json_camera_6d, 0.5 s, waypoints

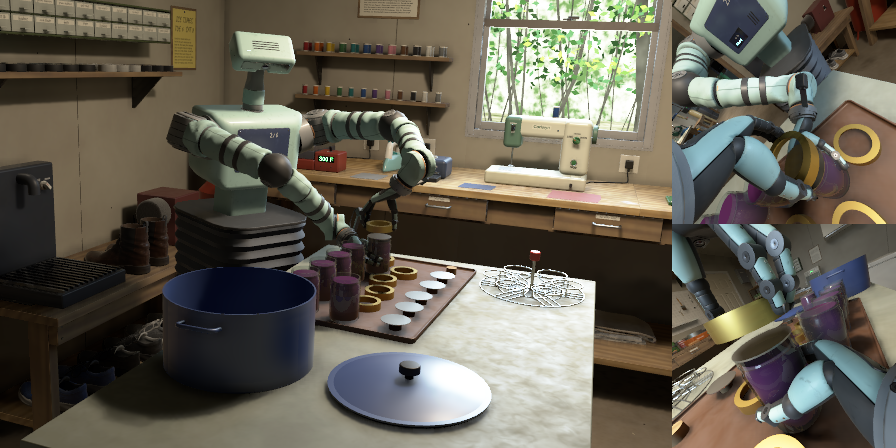R 124 95 1960, 88 44 -20, -31 20 -93, 56, tips 13 3 105, 20 71 105, 6 73 105. L 120 3 1943, -4 97 23, 94 12 -33, 66, tips 12 -2 105, 20 -80 106, 5 -80 105. Base. Camera 571, 5 -97 -23
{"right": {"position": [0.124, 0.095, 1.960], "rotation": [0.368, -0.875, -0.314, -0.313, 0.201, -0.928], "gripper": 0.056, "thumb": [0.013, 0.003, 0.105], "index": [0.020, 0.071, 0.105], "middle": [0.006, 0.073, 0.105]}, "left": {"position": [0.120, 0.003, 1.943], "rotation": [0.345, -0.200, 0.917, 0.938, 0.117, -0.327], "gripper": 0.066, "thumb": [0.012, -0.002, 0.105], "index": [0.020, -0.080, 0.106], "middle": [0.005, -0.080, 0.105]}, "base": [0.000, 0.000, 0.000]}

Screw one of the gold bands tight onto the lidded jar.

{"right": {"position": [0.124, 0.095, 1.960], "rotation": [0.368, -0.875, -0.314, -0.312, 0.202, -0.928], "gripper": 0.042, "thumb": [0.014, 0.025, 0.105], "index": [0.019, 0.057, 0.104], "middle": [0.005, 0.057, 0.102]}, "left": {"position": [0.120, 0.014, 1.945], "rotation": [0.344, -0.197, 0.918, 0.938, 0.118, -0.326], "gripper": 0.051, "thumb": [0.012, -0.029, 0.103], "index": [0.019, -0.068, 0.107], "middle": [0.005, -0.065, 0.104]}, "base": [0.000, 0.000, 0.000]}
